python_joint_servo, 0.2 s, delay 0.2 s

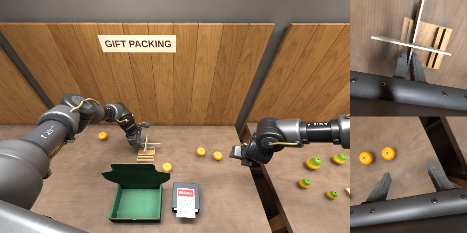R joints 89 19 -125 100 -50 -31 -12, 567 -170 183, 42 0 -91, 0 -100 0, 75. L joints 71 28 -127 48 -32 24 -130, 600 350 47, 6 -25 -97, -97 -26 0, 9. Torso joints 941. Base. Head 15 45. Camera 129 21 820, 68 18 -71, 26 -97 0
right.servo_j([1.560, 0.337, -2.186, 1.749, -0.873, -0.540, -0.218])
right.gripper.move(0.075)
left.servo_j([1.242, 0.492, -2.210, 0.843, -0.560, 0.419, -2.260])
left.gripper.move(0.009)
torso.move(0.941)
base.move(0.000, 0.000, 0.000)
head.move(0.260, 0.786)

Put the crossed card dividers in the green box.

left.servo_j([1.241, 0.491, -2.210, 0.840, -0.559, 0.421, -2.261])
left.gripper.move(0.000)
head.move(0.260, 0.788)
